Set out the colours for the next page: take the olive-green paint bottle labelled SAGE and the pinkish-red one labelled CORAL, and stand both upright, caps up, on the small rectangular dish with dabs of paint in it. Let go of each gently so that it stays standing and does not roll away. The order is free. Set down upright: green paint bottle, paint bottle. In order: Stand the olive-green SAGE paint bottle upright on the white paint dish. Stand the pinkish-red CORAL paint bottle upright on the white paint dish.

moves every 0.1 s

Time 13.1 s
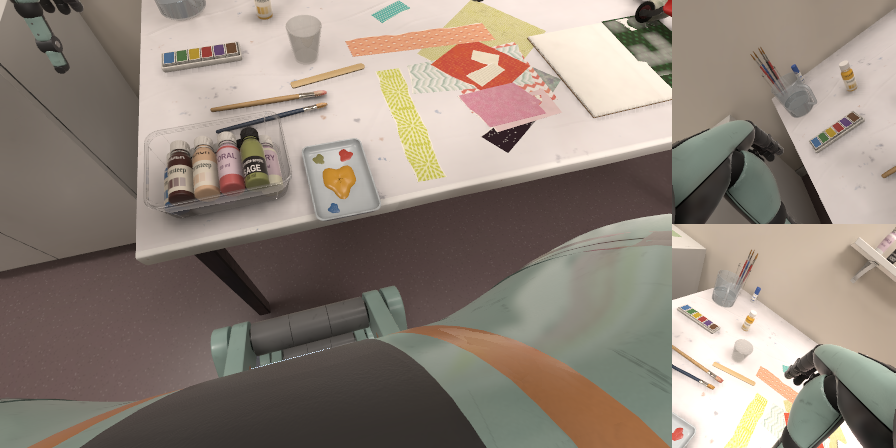C563 R531540347501600500477500597096t515488623i521606624m504606625r487607622e615519315 L420562352500600500523500403096t515512623i521394624m504394625r487393622e378552271

R500500499 L500499498
R500499498m500498500
Ri498500500m500481499r500489501 L500499499
Ri496500500m500456485r500458494
Ri495500500m502444462r502436467
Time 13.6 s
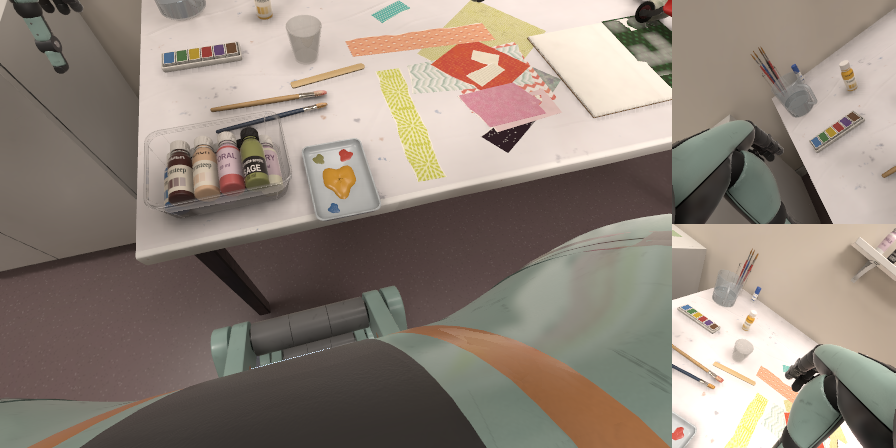C563 R531540347501600500477500597092t515488623i519606624m504585623r487591622e615519315 L420562352500600500523500403096t515512623i521394624m504394625r487393622e378552271

Rm502458456r503448447
Ri498500500m502482468r502477457
Rm501496486r501496478
Rm500499494r500499493
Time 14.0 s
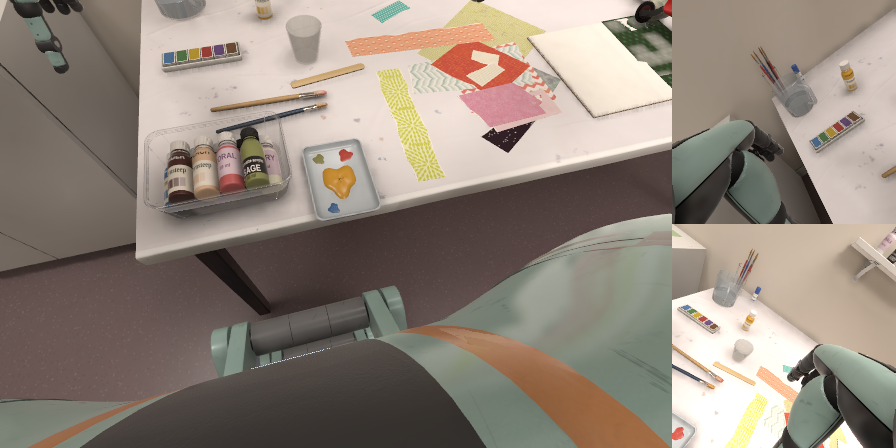C563 R531540347501600500477500597072t515488623i516605624m506544579r490540571e615519315 L420562352500600500523500403096t515512623i521394624m504394625r487393622e378552271

Ri499500500m500500496r500500495
R498501499500498501500t500503501i500496501m500500497r500501496
R493504498500494502500t500507501i500493501
R486509498500488503500t500510501i500490501
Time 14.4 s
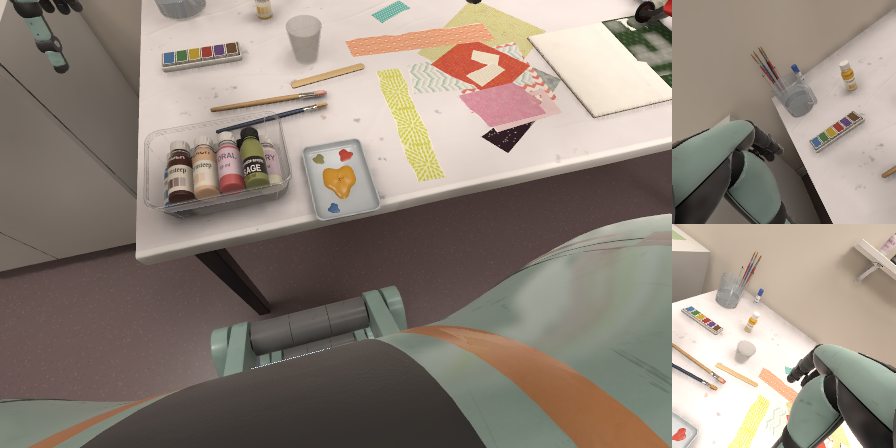C563 R530541347500600500473500596067t515491624i515601625m506544575r490540566e615519315 L420562352500600500523500403096t515512623i521394624m504394625r487393622e378552271

R478514497499482505500t500511500i500490500
R473518497499477506500t500511500i500490500
R470519497499475507500t500511500i500490500
R469519497499474507500t500511500i500490500
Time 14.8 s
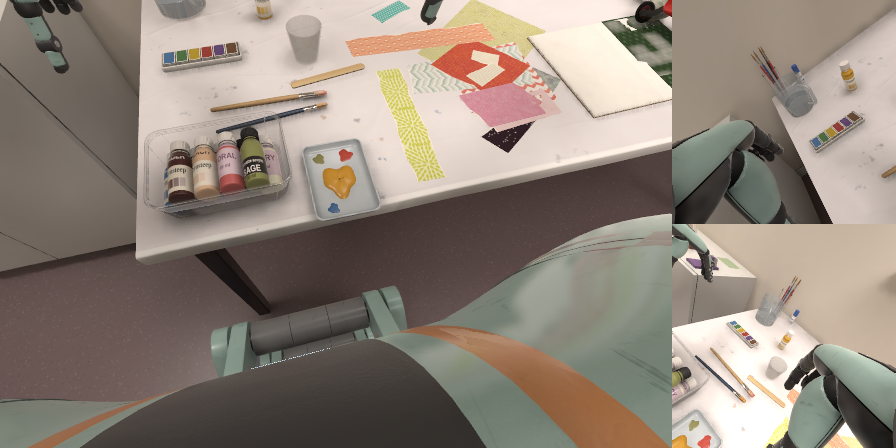C563 R519548346493600497446498584046t515505624i515588625m506544575r490540566e614526316 L420562352500600500523500403096t515512623i521394624m504394625r487393622e378552271

R468520497499474508500t500511500i500489500
R468520498499474508500t500511500i500490500
R468520498499474508500t500505500i500494500m500500499e484519512
R469520498499474507500t501517497i501483497m500500497r500500498e479520514
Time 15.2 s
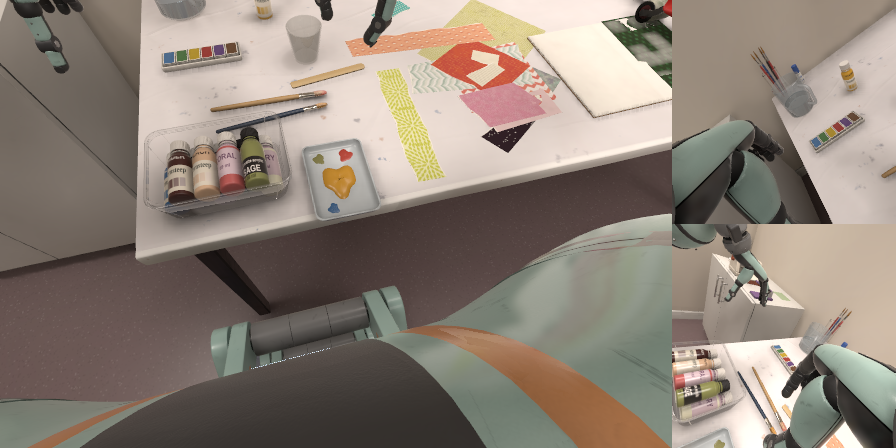C563 R507556346486599492421494562029t515516624i515577625m506544575r490540566e611533319 L420562352500600500523500403096t515512623i521394624m504394625r487393622e378552271

R469520498499474507500t500498500i500499500m500499500r500499500e474523516
R468520498499474508500t500499501i500502501m500500501r500500501e472524516
R468521498499474508500t499495501r500500501e468526516
R468520498499474507500
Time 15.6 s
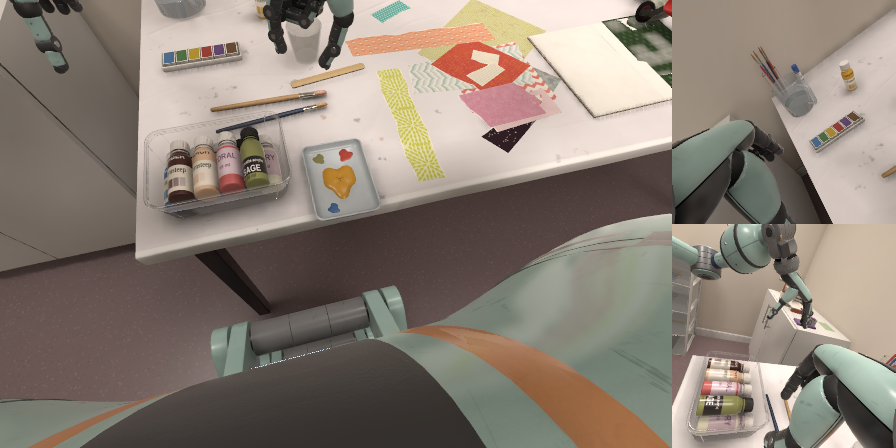C563 R491566345480596483404485524026t515518625i516574626m506544574r490540566e601542325 L420562352500600500523500403096t515512623i521394624m504394625r487393622e378552271

R467521497499474507500
R467521497499475507500
R468520498499477507500
R474516498500481505500
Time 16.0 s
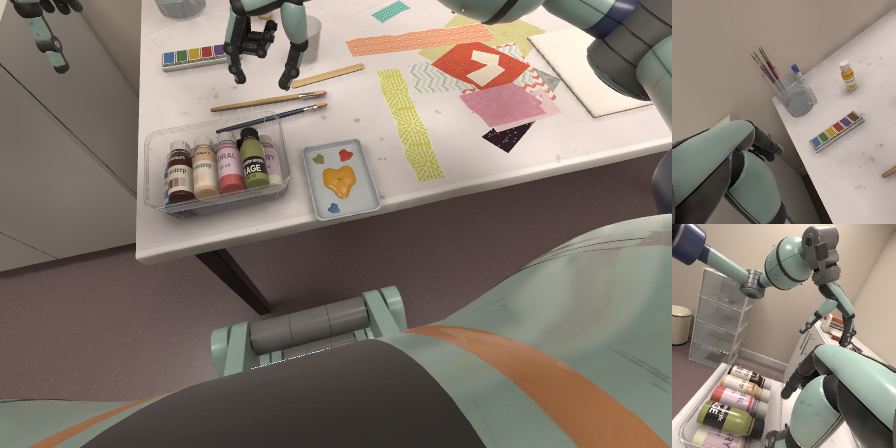C563 R478575344479594473404475489025t515519624i516575626m506544574r490540566e584552330 L420562352500600500523500403096t515512623i521394624m504394625r487393622e378552271

R481512498500487504500
R490506498501493502500
R497502499501497501500
hold
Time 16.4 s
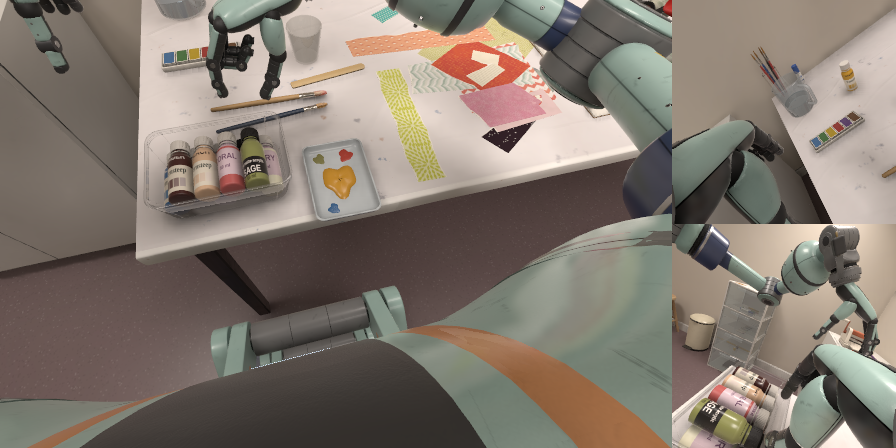C563 R472579344480593470407472476025t515519624i516575626m506544574r490540566e576556331 L420562352500600500523500403096t515512623i521394624m504394625r487393622e378552271

hold
hold
hold
hold
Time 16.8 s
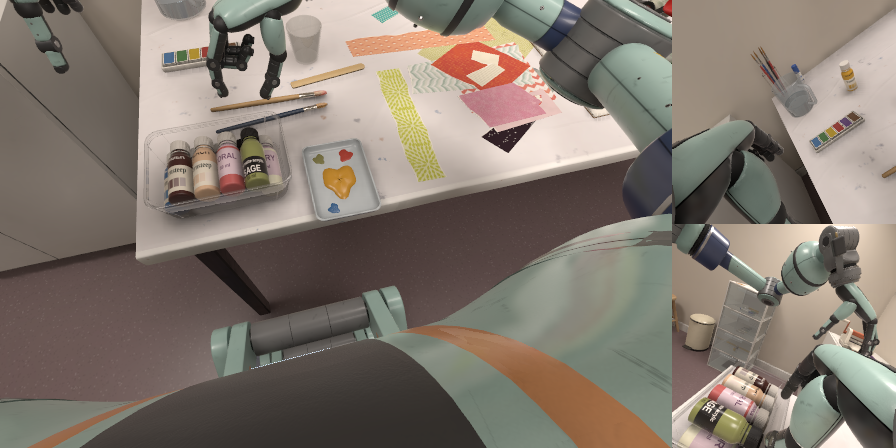C563 R472579344480593470407472476025t515519624i516575626m506544574r490540566e576556331 L420562352500600500523500403096t515512623i521394624m504394625r487393622e378552271

R501498497
hold
hold
Ri499499499
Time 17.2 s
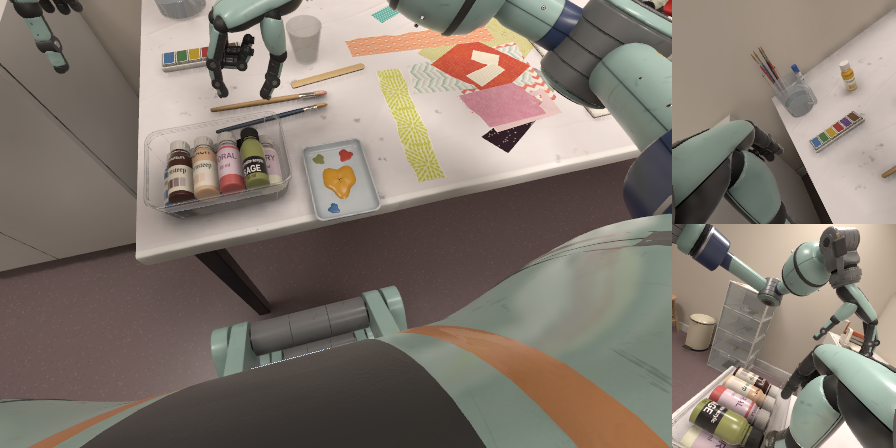C563 R472578343479593470407472476025t515519624i516575626m506544574r490540566e576556331 L420562352500600500523500403096t515512623i521394624m504394625r487393622e378552271

R500503497t500504500i499495499
R500509495t500505500i500495499
R499517492500501499500t501516497i502485497m500500497r500500498
R499522491t500501500i500500501m500499500r501500500
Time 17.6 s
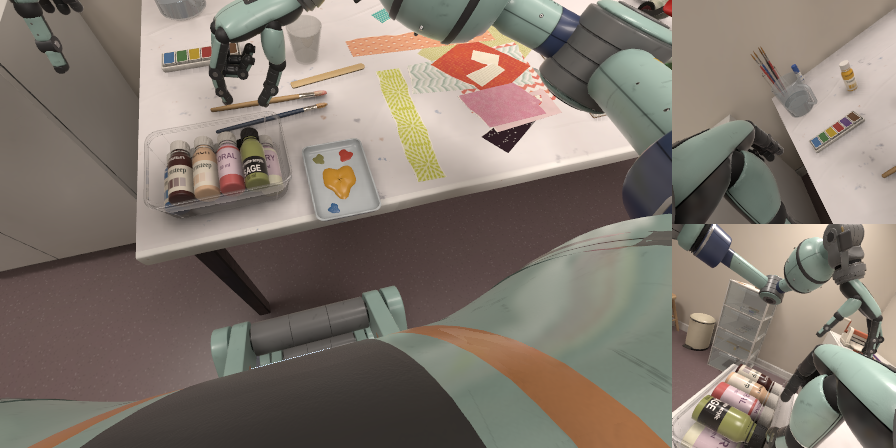C563 R472581342479593470407472476019t515523624i515570625m506544574r490540566e577558330 L420562352500600500523500403096t515512623i521394624m504394625r487393622e378552271

R498524491t500505499i500496500m500499500r500501500e496511497
R498522492t500494502i499506502m500500502r500500501
R498518495
R498514497t500496501
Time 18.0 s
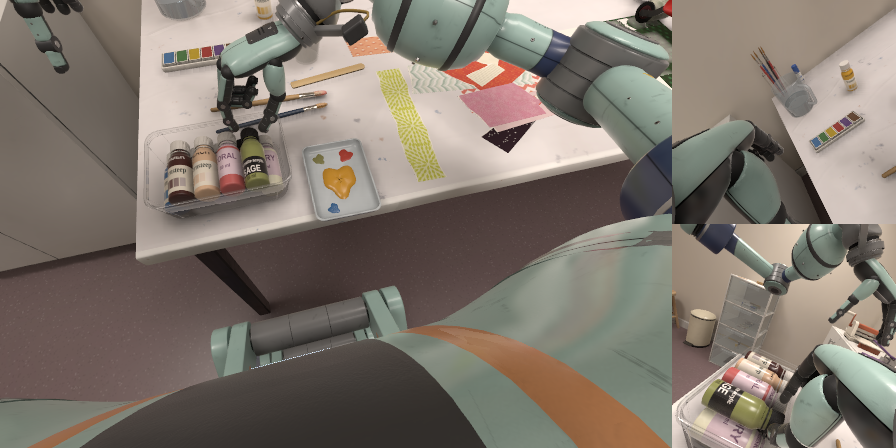C563 R472591339480593470407473477014t515526624i515568625m506543574r490541566e577562329 L420562352500600500523500403096t515512623i521394624m504394625r487393622e378552271

R499510498499501500500
R499507498
R500504499500500500500
R500503499
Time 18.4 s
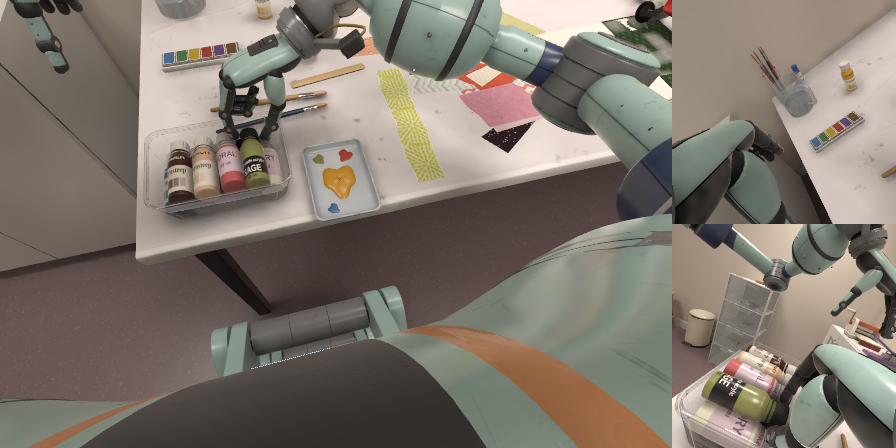C563 R471595339480593470406472478017t515524625i515569626m506543574r490540566e577564328 L420562352500600500523500403096t515512623i521394624m504394625r487393622e378552271

Ri499501500
hold
R500500498i499502500
hold
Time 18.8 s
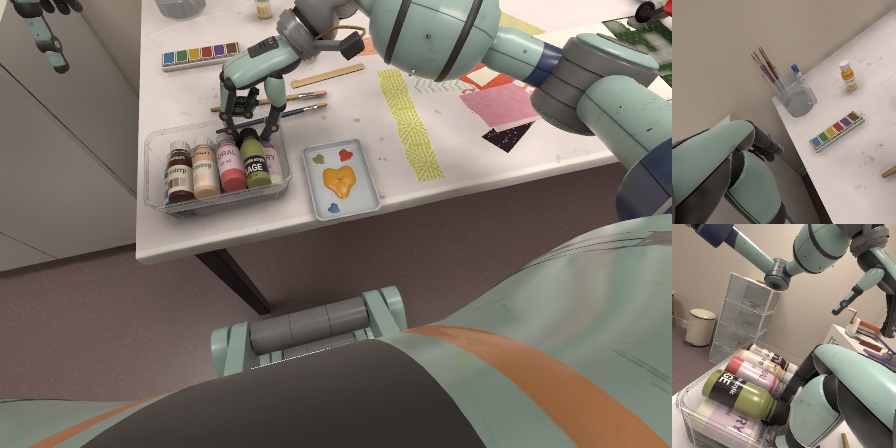C563 R471595339480593470407473478017t515524624i515569625m506543574r490540566e577564328 L420562352500600500523500403096t515512623i521394624m504394625r487393622e378552271

Rt500502500i500498500
Rt500505500i500495500
Rt500505500i500498500
Rt500505500i500501500
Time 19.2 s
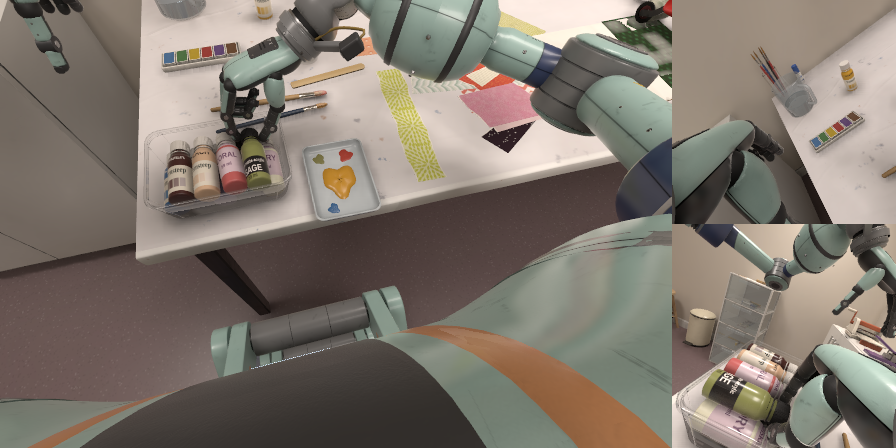C563 R471596339480593470406473478013t515527625i515567626m506543574r490540566e577564328 L420562352500600500523500403096t515512623i521394624m504394625r487393622e378552271

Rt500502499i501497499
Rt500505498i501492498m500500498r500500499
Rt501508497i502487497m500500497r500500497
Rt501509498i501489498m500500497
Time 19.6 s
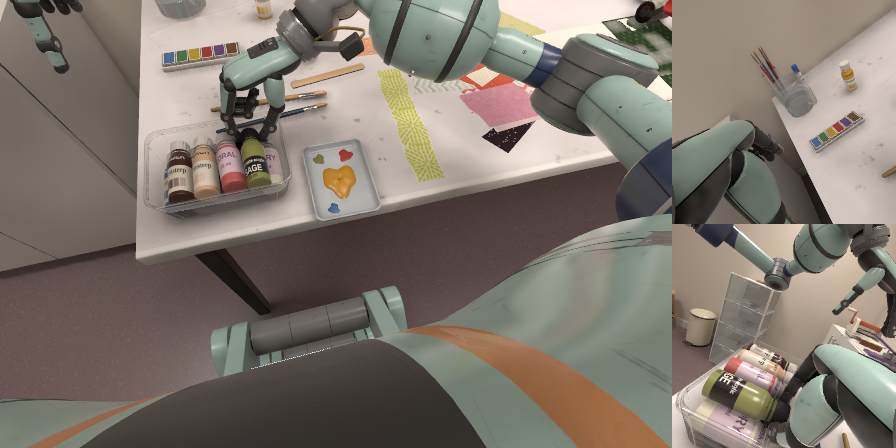C563 R471596339480593470406473478011t515528624i515565625m506544573r490540565e577564328 L420562352500600500523500403096t515512623i521394624m504394625r487393622e378552271

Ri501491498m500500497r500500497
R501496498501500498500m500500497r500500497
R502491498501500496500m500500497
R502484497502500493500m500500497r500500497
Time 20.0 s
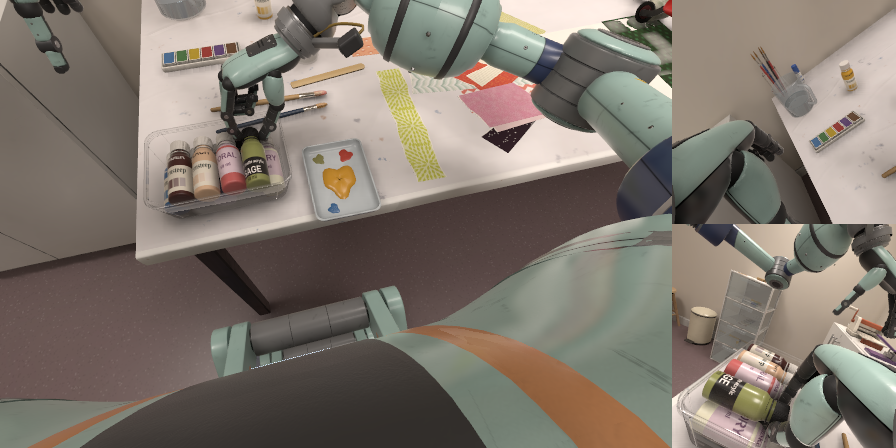C563 R471594339482594470406475477011t516528624i515564625m507544569r490540561e577562329 L420562352500600500523500403096t515512623i521394624m504394625r487393622e378552271

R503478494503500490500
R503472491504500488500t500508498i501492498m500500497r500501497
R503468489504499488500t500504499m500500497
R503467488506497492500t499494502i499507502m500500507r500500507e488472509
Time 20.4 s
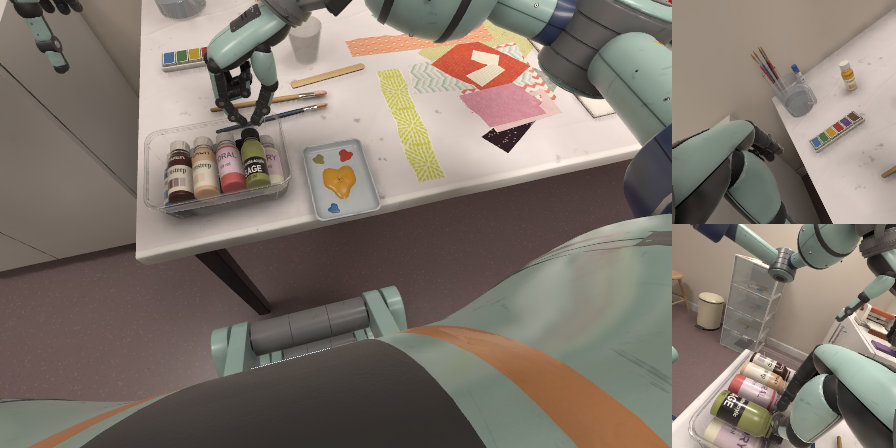C563 R473584337497597475403491476000t516538622i517555623m507544566r490541558e574552333 L420562352500600500523500403096t515512623i521394624m504394625r487393622e378552271

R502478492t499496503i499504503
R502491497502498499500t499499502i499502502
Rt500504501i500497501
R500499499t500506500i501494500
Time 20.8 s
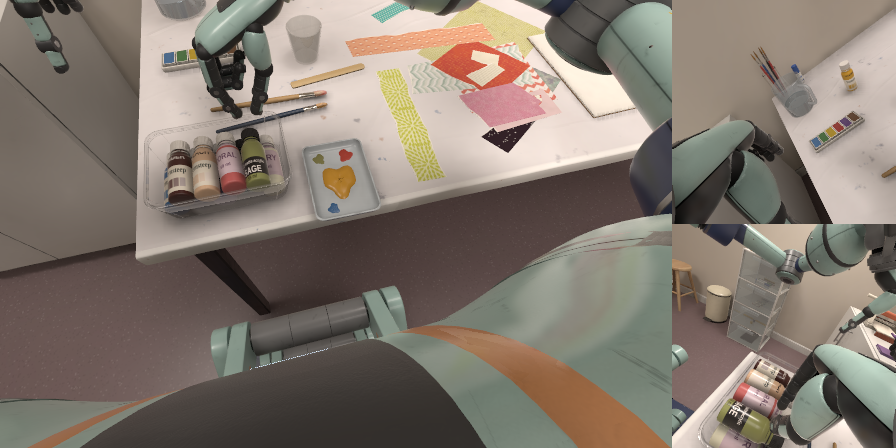C563 R474578335501598479404495473001t515535625i516559626m507544574r490541566e573547334 L420562352500600500523500403096t515512623i521394624m504394625r487393622e378552271

R500499498t500506500i501495500
R501499498t500502500
R501501502499500502500t500495500i499505500
R500503508498501505500t500490500i499510500
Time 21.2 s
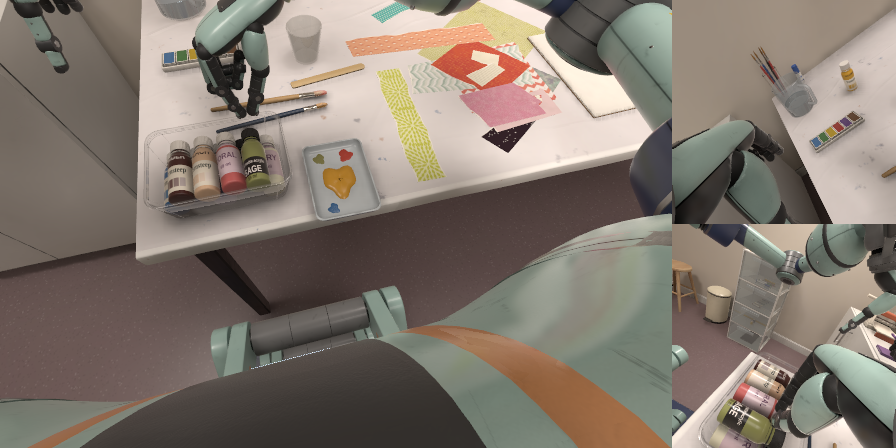C563 R474578335500598478404494473000t515539625i516555626m507544574r490541566e574547334 L420562352500600500523500403096t515512623i521394624m504394625r487393622e378552271

R500506517496502509500t500488500i499512500
R501509524495502513500t500488500i499512500
R501509523495502513500t500488500i499512500
R501507517496501510500
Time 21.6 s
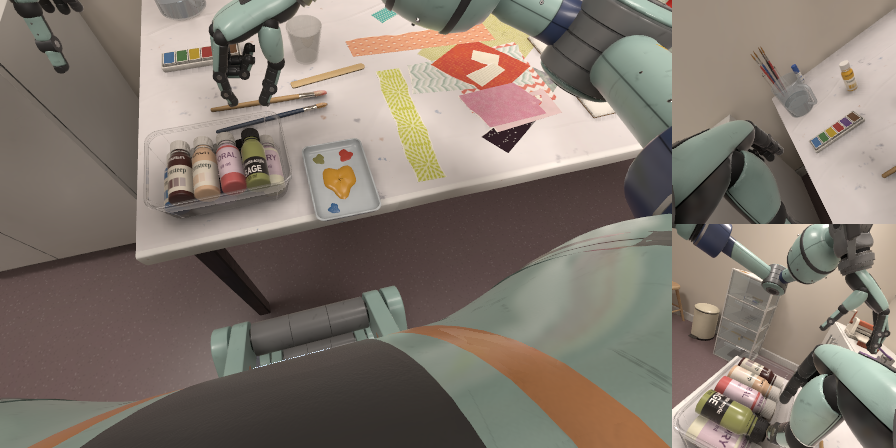C563 R473582344485595472405478476018t515524625i515570626m507544574r490541566e576555331 L420562352500600500523500403096t515512623i521394624m504394625r487393622e378552271

R500503509498501506500
R500501503
R500500499500500500500 L500499498
hold
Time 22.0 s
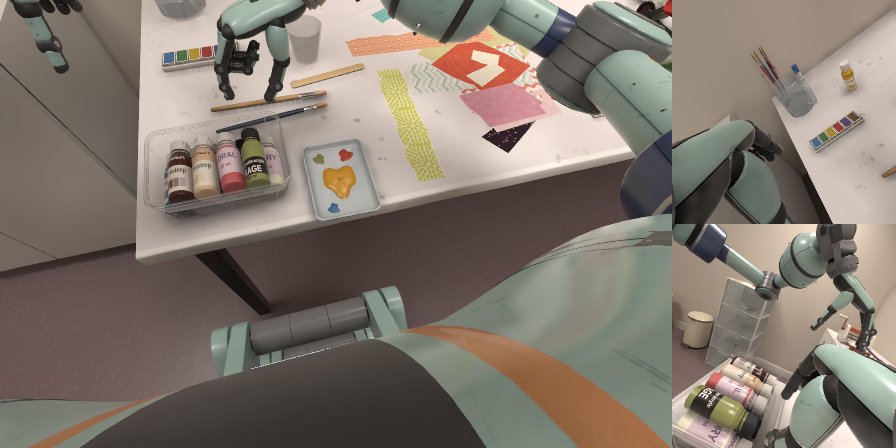C563 R473583346479593470407472477025t515520625i515574626m507544574r490541566e576557331 L420562352500600500523500403096t515512623i521394624m504394625r487393622e378552271

Rt500503500i500498500
R500501496
R500504493t500507499i501493499m500500499r500500499
R499509488t500502500i500497500m500500501r500500501
